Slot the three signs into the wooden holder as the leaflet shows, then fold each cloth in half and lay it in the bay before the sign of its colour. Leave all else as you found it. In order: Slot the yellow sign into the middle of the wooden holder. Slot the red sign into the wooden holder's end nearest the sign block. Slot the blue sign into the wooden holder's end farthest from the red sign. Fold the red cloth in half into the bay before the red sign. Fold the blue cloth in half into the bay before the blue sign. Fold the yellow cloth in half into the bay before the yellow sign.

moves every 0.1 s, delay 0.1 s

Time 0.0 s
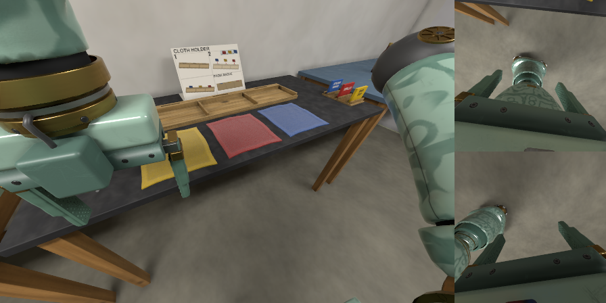C542 R640563285500600500595500531110e574514317 L473546276499600500595501531110e405492252 E482542

hold
R500497499 L500496499
R500490498e501495498 L501489498e504483490
R500481498501500500500e501489496 L501480497501500500500e507469482
R501475498e500484494 L501474497e508464480
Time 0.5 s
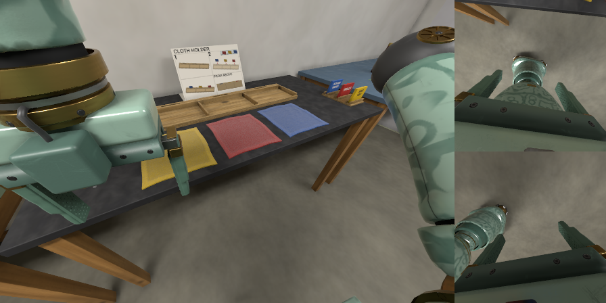C542 R640562285500600500595500531110e574515317 L473545277499600499595501531110e405492251 E482542

R501475498e499483494 L500474498e505474489
R500477501e499484495 L499477501e506473489
R499482501e498488496 L499483502e507471488
R499488501e498494498 L500489502500500500500e506477492
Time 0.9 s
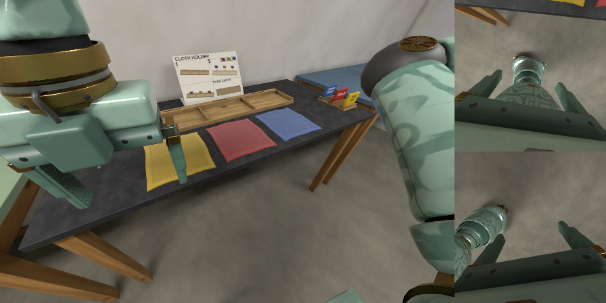C542 R638562290500600501595500531110e572518319 L471545281499600500595501531110e406488250 E482542

R500496500499500500500 L500496501e502491498
hold
hold
L500498499500500500500
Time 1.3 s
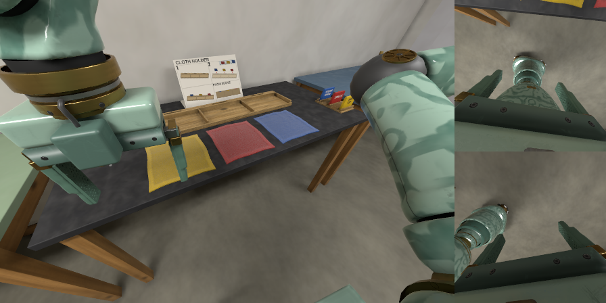C542 R638564292500600500595500531110e571521320 L470547284499600500595501531110e407487249 E482542

hold
hold
L500500500 B501499499
B502497499
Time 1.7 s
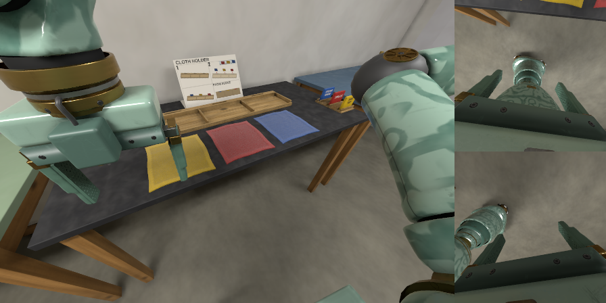C542 R638564292500600500595500531110e571521321 L470547284499600500595501531110e407486249 E482542

B504496498
B505495498
B507494497
B508492496
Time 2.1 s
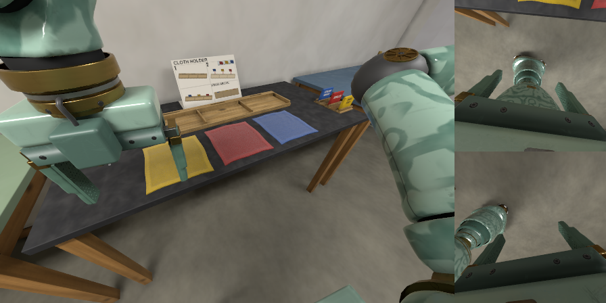C542 R638564292500600500595500531110e571521320 L470547284499600500595501531110e407487249 E482542

B509491495
B510489495
B511488495
B512487494
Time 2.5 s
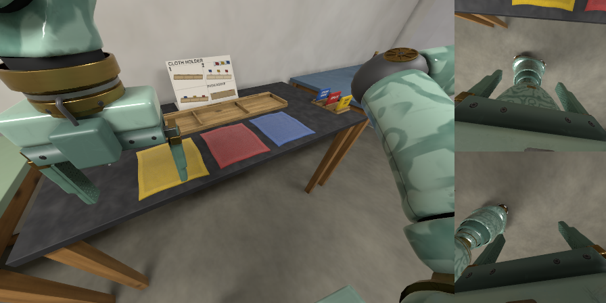C542 R638564292500600500595500531110e570521320 L470547284499600500595501531110e406487249 E482542

B514486493
B515485493
B516483492
B517482491
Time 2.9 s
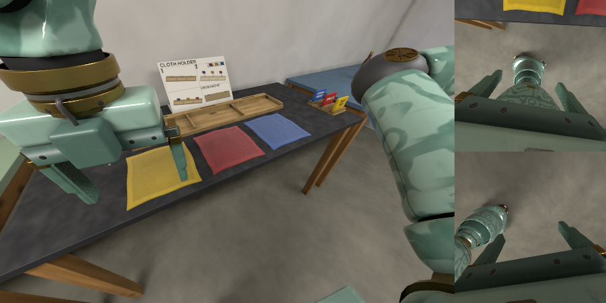C542 R638564292500600500595500531110e570521320 L470547284499600500595501531110e406486248 E482542

B519481491
B520480491
B521479490
B521478489
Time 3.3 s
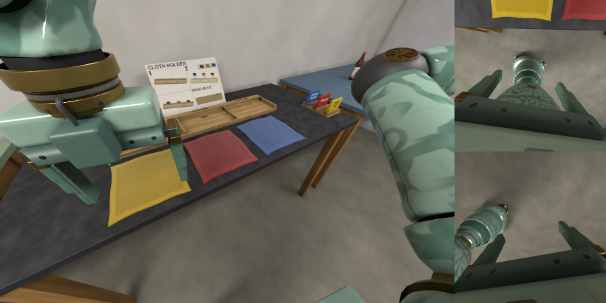C542 R638563292500600500595500531110e570521319 L470547284500600500595501531110e406486248 E482542

B522477489
B523476489
B524475489
B525474488
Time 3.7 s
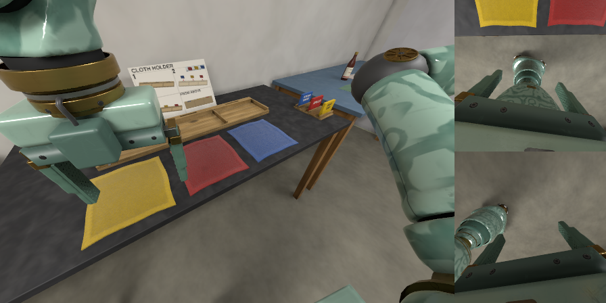C542 R638564292500600500595500531110e570521319 L470547284499600500595501531110e406487247 E482542

B525474487
B526473487
B527472487
B527471487
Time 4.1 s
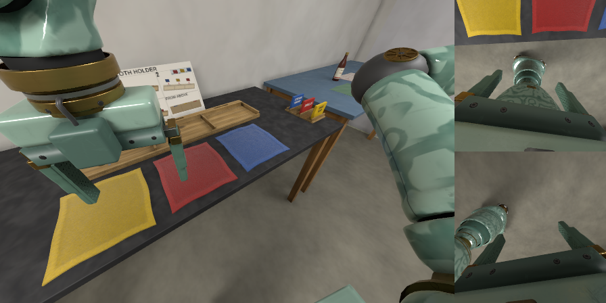C542 R638563292500600500595500531110e570521319 L470547284499600500595501531110e406487247 E482542

B528471486
B528471486
B529470486
B530469485
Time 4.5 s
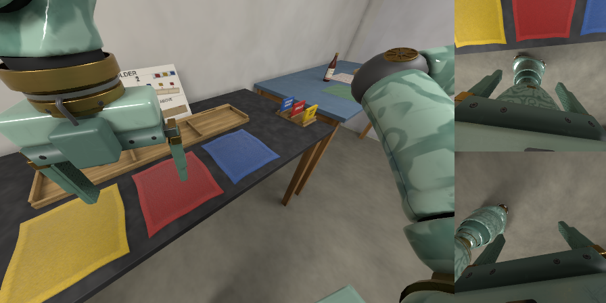C542 R638564292500600500595500531110e570521319 L470547284499600500595501531110e406486247 E482542

B530468485
B530468485
B530468485
B531469485
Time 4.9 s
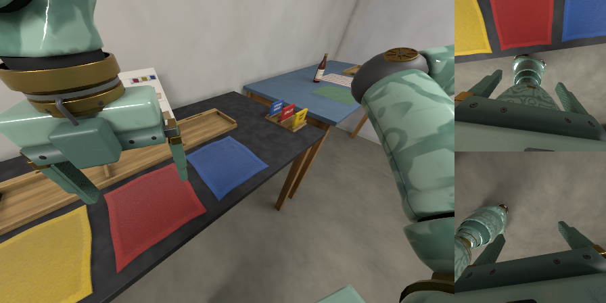C542 R638564292500600500595500531110e569521319 L470547284499600500595501531110e405487247 E482542

B531468485
B531468485
B530468485
B531467485
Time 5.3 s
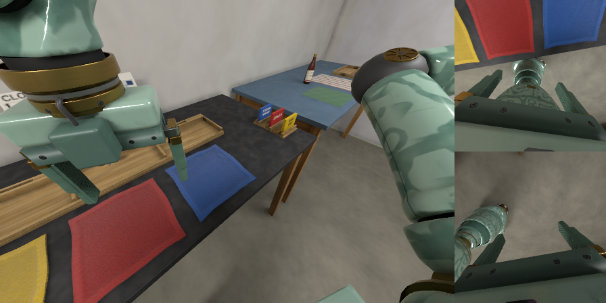C542 R638564292500600500595500531110e569521319 L470547284499600499595501531110e405486247 E482542

B531468485
B531468485
B530468485
B530468485
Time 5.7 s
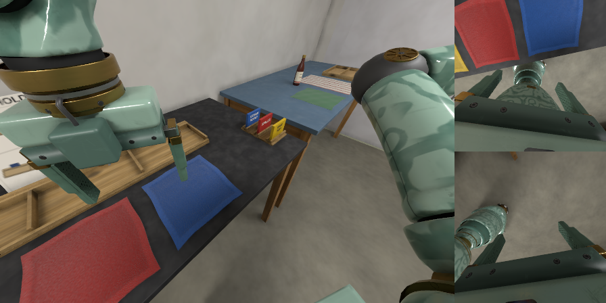C542 R638563292500600500595500531110e569521319 L470547284500600500595501531110e406487247 E482542

B530469485
B530469485
B529469485
B528470486
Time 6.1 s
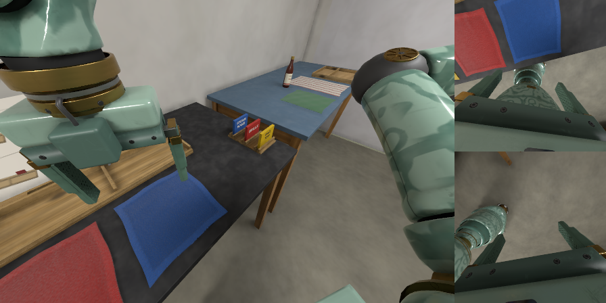C542 R638564292500600500595500531110e570521319 L470547284499600499595501531110e406486247 E482542

B529470486
B528472487
B527472487
B526472487
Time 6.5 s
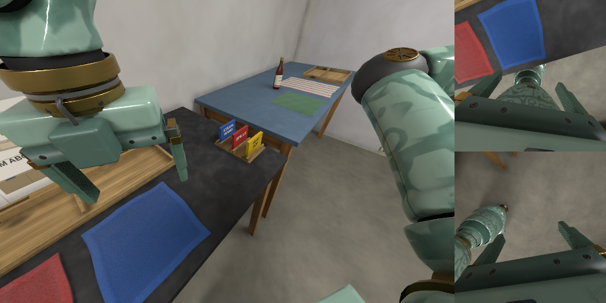C542 R638564292500600500595500531110e570521319 L470547284499600500595501531110e406486247 E482542

B526473487
B525474487
B524475488
B524476489
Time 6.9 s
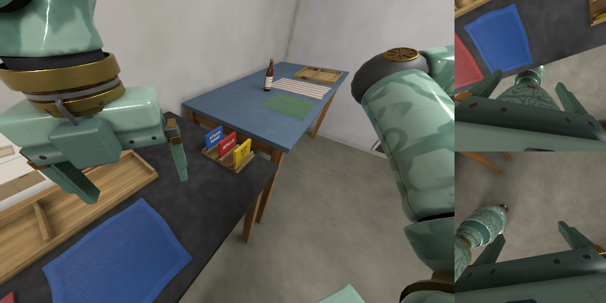C542 R638564292500600500595500531110e570521319 L470547284499600499595501531110e406486247 E482542

B523477489
B521477489
B520478490
B520480491
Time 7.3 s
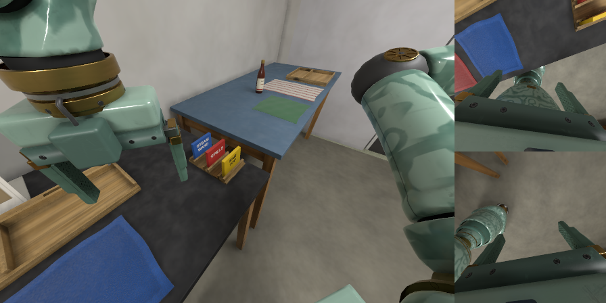C542 R638564292500600500595500531110e570521319 L470547284499600499595501531110e406486247 E482542

B519481491
B518482491
B517483492
B515484492
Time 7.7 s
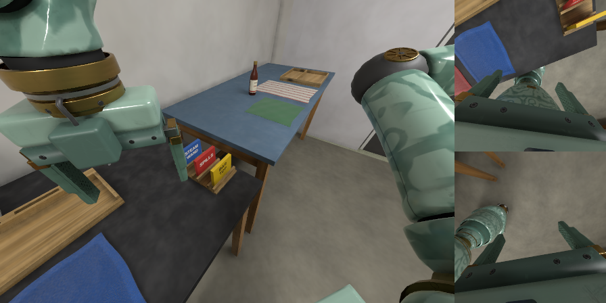C542 R638564292500600500595500531110e570521320 L470547284499600500595501531110e406486248 E482542

B514485493
B513486493
B512488494
B511489495
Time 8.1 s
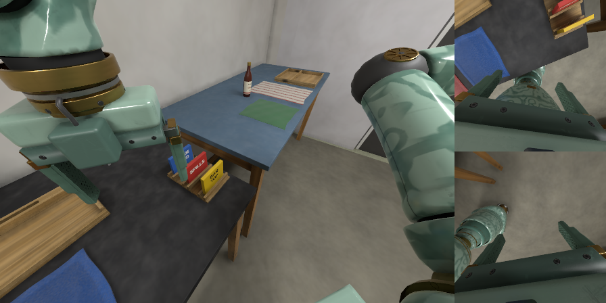C542 R638564292500600500595500531110e570521320 L470547284499600500595501531110e406486248 E482542

B510490496
B508491496
B507493496
B506495497
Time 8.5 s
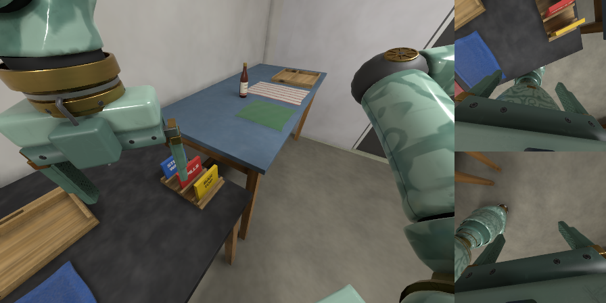C542 R638564292500600500595500531110e571521320 L470547284499600499595501531110e406486249 E482542

B504496498
B503497499
hold
hold
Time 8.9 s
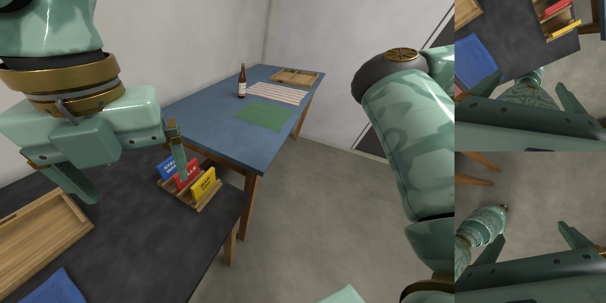C542 R638564292500600500595500531110e571521320 L470547284499600500595501531110e407487249 E482542

hold
hold
hold
hold
E506500
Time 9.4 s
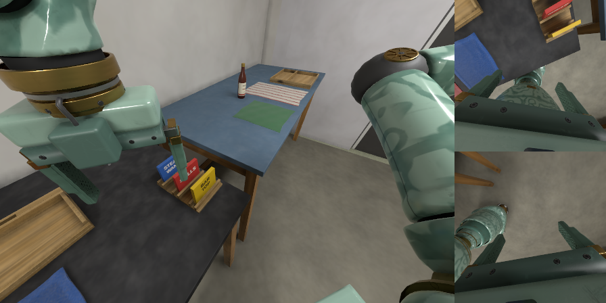C542 R638564292500600500595500531110e571521321 L470547284499600500595501531110e407486249 E482542

E526501
E556501
E591502
E620502
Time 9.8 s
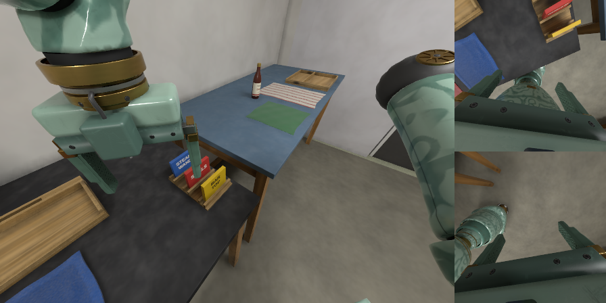C542 R645563275500600500598500518110e582521311 L478547287499600500598501518110e410486261 E489542

E640503
E647503
E641503
E621502
